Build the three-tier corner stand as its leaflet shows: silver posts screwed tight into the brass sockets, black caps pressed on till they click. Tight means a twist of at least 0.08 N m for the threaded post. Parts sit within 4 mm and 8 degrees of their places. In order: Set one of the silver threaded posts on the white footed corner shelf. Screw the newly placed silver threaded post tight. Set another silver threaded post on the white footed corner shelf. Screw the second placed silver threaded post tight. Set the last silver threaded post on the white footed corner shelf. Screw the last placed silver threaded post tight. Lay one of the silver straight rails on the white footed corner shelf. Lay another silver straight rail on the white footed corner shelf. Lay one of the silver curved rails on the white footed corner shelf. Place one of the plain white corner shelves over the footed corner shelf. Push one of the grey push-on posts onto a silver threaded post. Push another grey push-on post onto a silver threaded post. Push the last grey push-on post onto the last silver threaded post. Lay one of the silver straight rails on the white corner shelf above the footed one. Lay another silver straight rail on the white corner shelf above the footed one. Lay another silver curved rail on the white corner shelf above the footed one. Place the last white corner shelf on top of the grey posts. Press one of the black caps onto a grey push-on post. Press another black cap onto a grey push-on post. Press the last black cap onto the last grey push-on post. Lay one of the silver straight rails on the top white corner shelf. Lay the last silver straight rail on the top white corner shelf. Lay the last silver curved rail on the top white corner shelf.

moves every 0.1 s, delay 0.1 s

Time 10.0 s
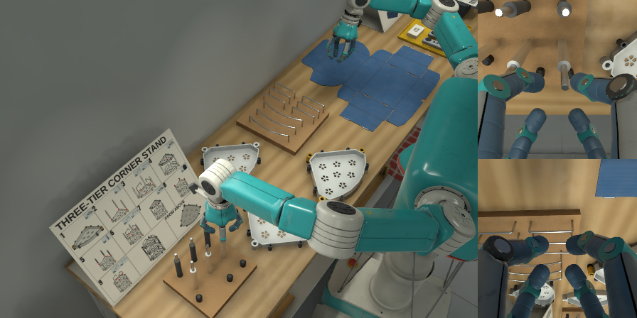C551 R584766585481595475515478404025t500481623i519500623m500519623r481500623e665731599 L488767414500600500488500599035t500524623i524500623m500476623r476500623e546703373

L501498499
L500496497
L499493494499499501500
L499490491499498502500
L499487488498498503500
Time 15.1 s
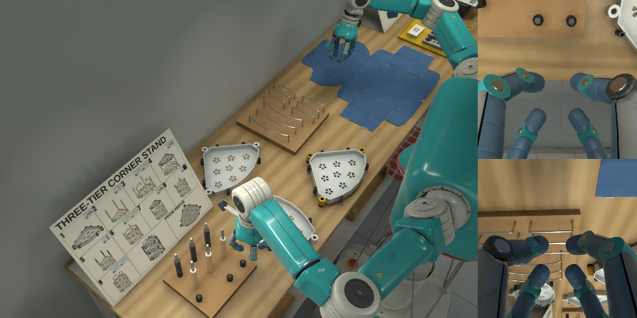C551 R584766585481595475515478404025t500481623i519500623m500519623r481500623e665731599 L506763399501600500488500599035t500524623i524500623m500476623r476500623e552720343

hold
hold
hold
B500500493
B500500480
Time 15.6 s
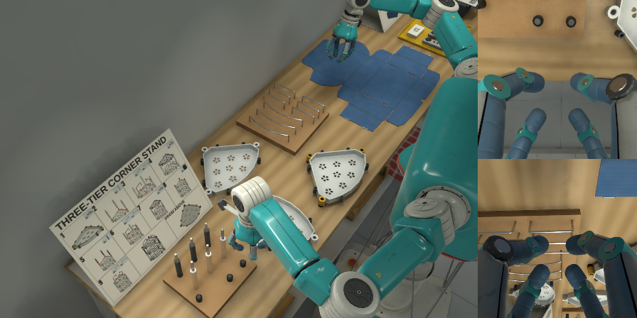C551 R584766585481595475515478404025t500481623i519500623m500519623r481500623e665731599 L506763399501600500488500599035t500524623i524500623m500476623r476500623e552721343

L501499500 B500500468
R502498500 L501498501 B500499469
R501499500 B500497483
R499499499 L500500499
hold
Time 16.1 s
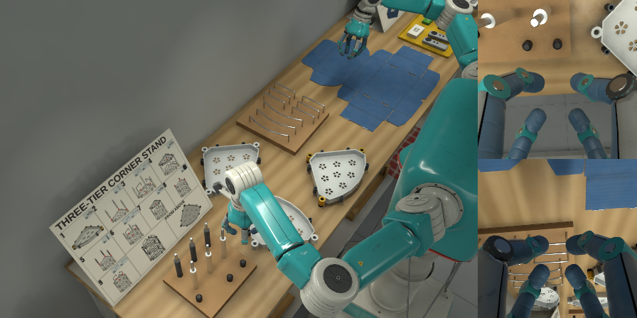C551 R594767589479595477507478403025t500481623i519500623m500519623r481500623e676731596 L502763410501600500496500600035t500524623i524500623m500476623r476500623e543721351

R502498499 L502498498
hold
hold
hold
hold
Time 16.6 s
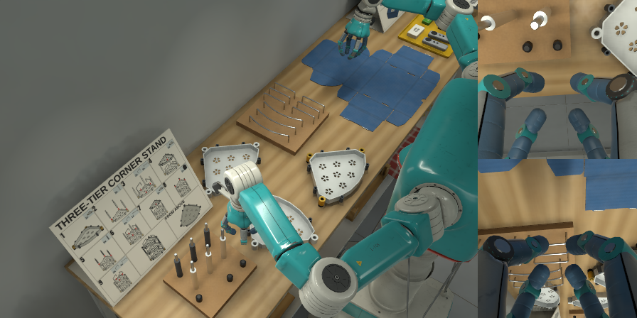C551 R594767589479595477507478403025t500481623i519500623m500519623r481500623e676731596 L502763410501600500496500600035t500524623i524500623m500476623r476500623e543721351

L494499503500499500500 B500500500
L486500506500498500500
L478501511500496501500
L473502513500495501500
L477501511500496501500
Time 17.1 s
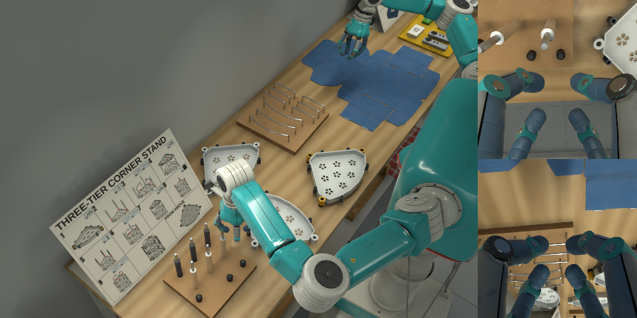C551 R594767589479595477507478403025t500481623i519500623m500519623r481500623e676731596 L497763412501600500494500600035t500524623i524500623m500476623r476500623e539723355

L483501508500497501500
L492499504
hold
hold
hold
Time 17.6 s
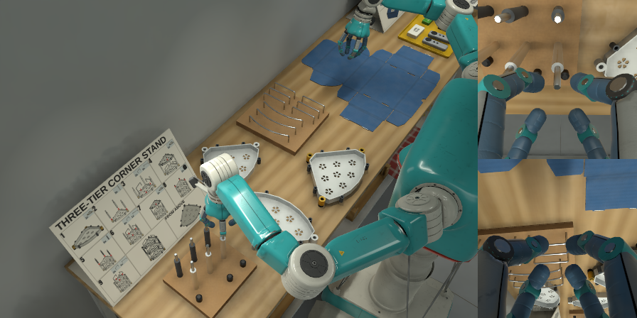C551 R594767589479595477507478403025t500481623i519500623m500519623r481500623e676731596 L488764416500600500488500599035t500524623i524500623m500476623r476500623e534726362

L501507499
L501515499
L501522499
L502527499
L502530499500501500500
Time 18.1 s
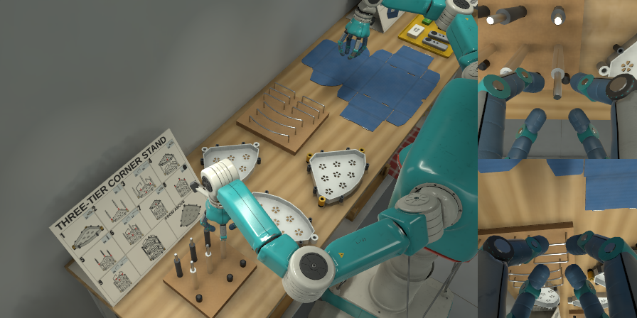C551 R594767589479595477507478403025t500481623i519500623m500519623r481500623e676731596 L488769416500600500488500599035t500524623i524500623m500476623r476500623e535728361

L501528500
L501523500
L501517500
L501509499
L501502499
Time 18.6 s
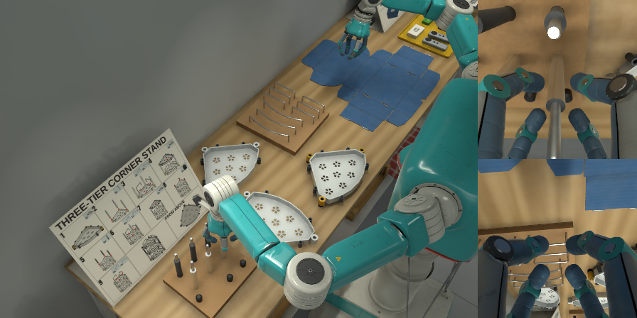C551 R594767589479595477507478403025t500481623i519500623m500519623r481500623e676731596 L488785416500600500489500599035t500524623i524500623m500476623r476500623e535733360

hold
hold
Lt500495499i497500500m500503500r503500500
Lt500494499i496500500m500504500r504500500
Lt500495500
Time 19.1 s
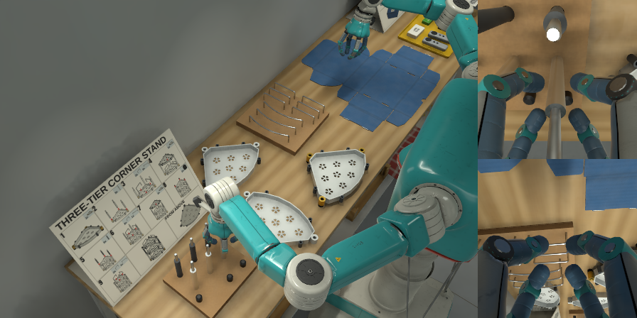C551 R594767589479595477507478403025t500481623i519500623m500519623r481500623e676731596 L488786416500600500489500599034t500523623i524500623m500476623r476500623e535733360

Lt500496500i496500500m500504500r504500500
Lt500496500i496500500m500504500r504500500
Lt500495500i496500500m500504500r504500500
Lt500496500i496500500m500504500r504500500
Lt500496500i496500500m500504500r504500500
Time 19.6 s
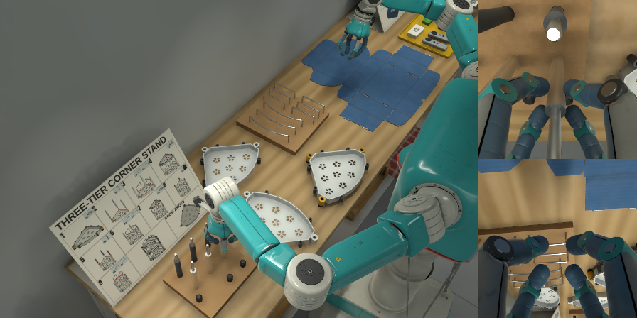C551 R594767589479595477507478403025t500481623i519500623m500519623r481500623e676731596 L488786416500600500489500599020t500516623i518500623m500482623r482500623e535733360

Lt500496500i496500500m500504500r504500500
Lt500496500i495500500m500505500r505500500
Lt500501500i495500500m500501500r505500500
Lt500501500i500500499m500500499r505500500
Lt500496498i495500498m500505498r503500498
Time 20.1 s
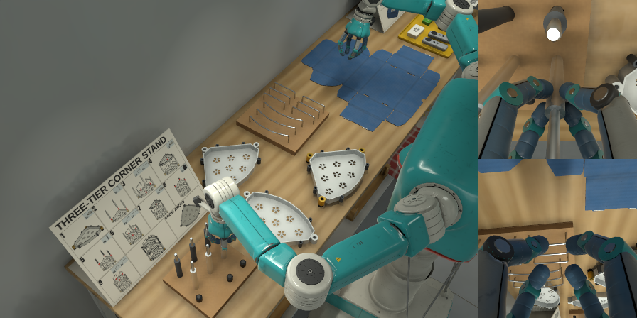C551 R594767589479595477507478403025t500481623i519500623m500519623r481500623e676731596 L488785416500600500489500599014t500512624i514500624m500485624r487500623e535733360

Lt500490496i488500494m500513494r511500494
Lt500486493i481500490m500519490r516500489
Lt500490495i485500492m500515492r514500492
Lm500515492
Lr512500493
hold
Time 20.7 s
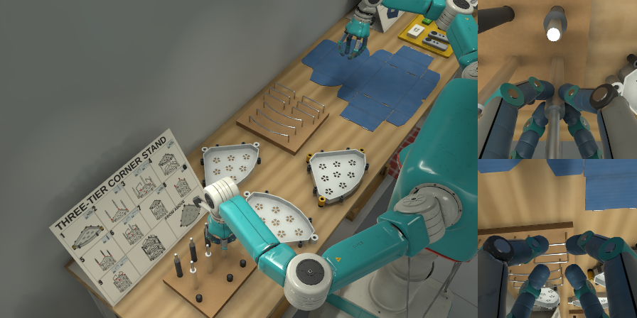C551 R594767589479595477507478403025t500481623i519500623m500519623r481500623e676731596 L488786416500600500489500599011t500511623i513500623m500486623r489500622e535733360

hold
L501491500
L502484501
L511481509
L522482518
L533487527
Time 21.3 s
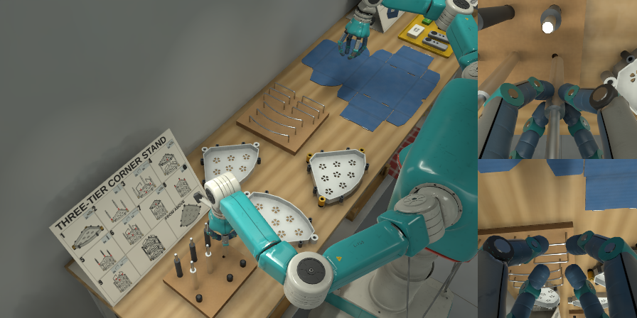C551 R594766589479595477507478403025t500481623i519500623m500519623r481500623e676731596 L490781418500600500489500599011t500511623i513500623m500486623r489500622e535732360

L541492534t500489494i484500491m500517491r514500492
L546494538501500499500t500488493i482500489m500519489r516500491
L547493539t500487492i480500488m499521488r517500490
L547493538t500491495i486499492m499515492r512499494e489503526
L547494538m499515492r512499494e489501529
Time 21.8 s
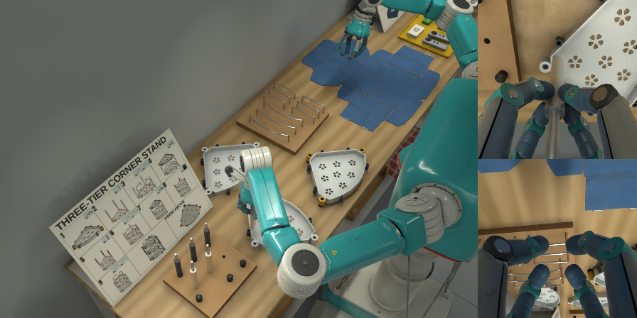C551 R594767589479595477507478403025t500481623i519500623m500519623r481500623e676731596 L512776436500600500489500599010t500510623i513500623m500487623r489500622e532732367

Re501501500 L547494538i486499492m499515492r512499494
L547494538501499500500m499515492r512499494
L546495538
L546492538e493500548
L547493538500500499500e497497553
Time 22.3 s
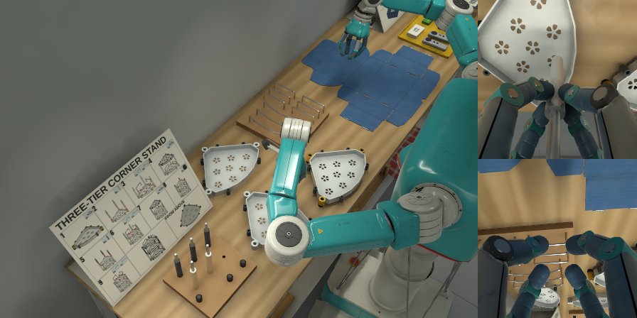C551 R594767589479595477507478403025t500481623i519500623m500519623r481500623e676731596 L536774458499600500488500599011t500511623i513500623m500487623r489500623e525735387

L547493538e500495553
L546494538e505486554
L547495538i486499493m499516492r512499494e509485554
L547493538t500490494i485499492m499517491r513499493
L547493537501500499500t500490495i486499493m499516492r512499494
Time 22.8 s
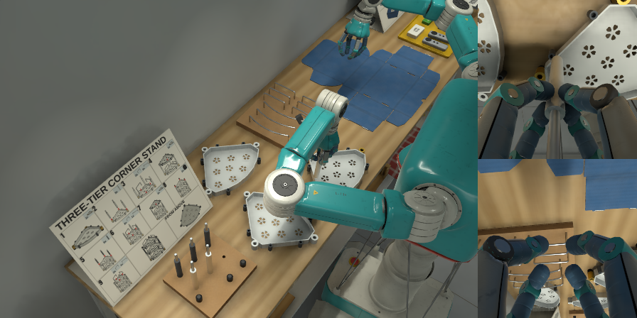C551 R594766589479595477507478403025t500481623i519500623m500519623r481500623e676732596 L561771480499600499488501599011t500511623i513500623m500487623r489500623e526729417

L546494537i486499492m499516491r511499494
L546494538i486499492m499516491r511499494
L546493538i486499492m499516491r511499494
L545493537i486499493m498516492r511499494
L541496534t500489494i485499492m498517491r512499493
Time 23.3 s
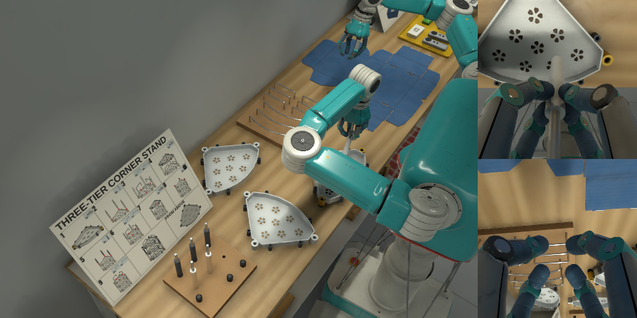C551 R594767589479595477507478403025t500481623i519500623m500519623r481500623e676732596 L587769501500600499488501599011t500511623i513500623m500487623r489500623e539726446

L536500529t500490494i486499492m498516491r511499494
L522507517t500489494i484499491m498518490r513499493
L509512506t500490494i486499492m498516491r511499494
L502509500i486499492m498516491r511499494
Li486499492m498516491r511499494
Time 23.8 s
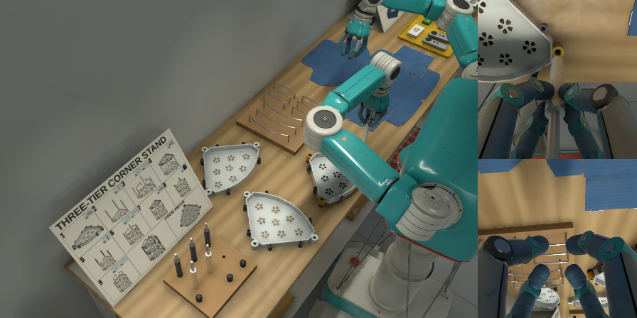C551 R594767589479595477507478403025t500481623i519500623m500519623r481500623e676732596 L601771514500600499488501599011t500510623i513500623m500487623r489500623e552725460

Li486499492m498516491r511499494
Li486499493m498516491r511499495
L501500500i486499493m498516491r511499495
L502506500499500500500i486499493m498516491r511499495
L504513500497500501500t499490495i486499492m498516491r511499494
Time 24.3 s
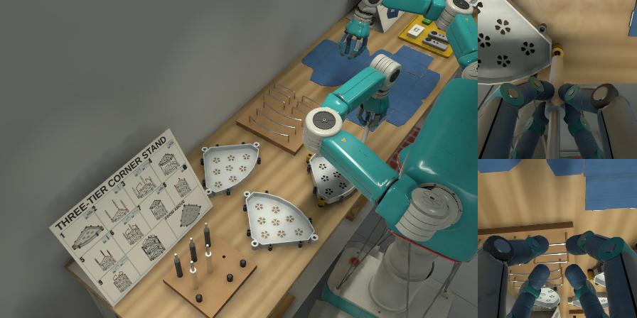C551 R594767589479595477507478403025t500481623i519500623m500519623r481500623e676732596 L601773514500600500488500599011t500511623i513500623m500487623r489500623e552726460

L503516499i486499492m498516491r511499494
L502516499i486499492m498516491r511499494
L501512499i486499493m498516491r511499494
L501508499i486499493m498516491r511499494
L501504499i486499493m498516491r511499494
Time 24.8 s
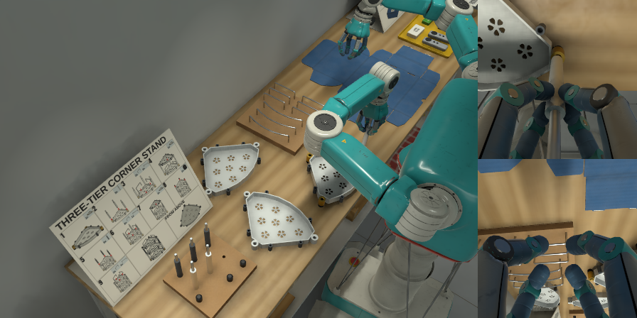C551 R594767589479595477507478403025t500481623i519500623m500519623r481500623e676732596 L602781514499600497488503599011t500511623i513500623m500487623r489500623e553730461

Li486499493m498516491r511499495
Lt499489493i484499491m498518489r512499493
Lt499487492i482499489m498520488r514499492
L500500499500503500500t499484491i478499486m498524485r519499489
L500500500500521500500t499483489i476499484m498526482r521499487
